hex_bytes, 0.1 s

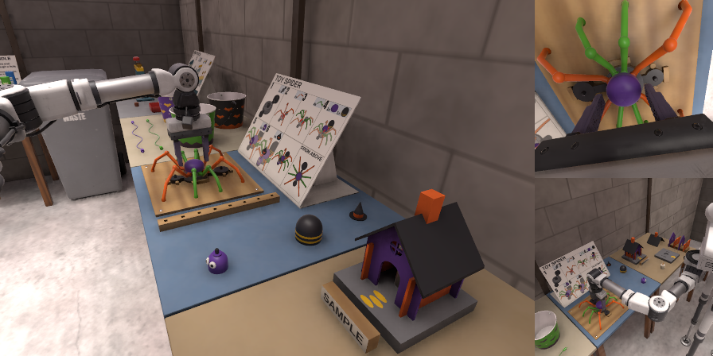R -208 347 808, 1 100 2, -90 2 -44, 64. Base. Camera 414, 0 45 89, 100 -1 0

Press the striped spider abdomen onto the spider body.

8C77A974C7FF81C7E26B9800800800
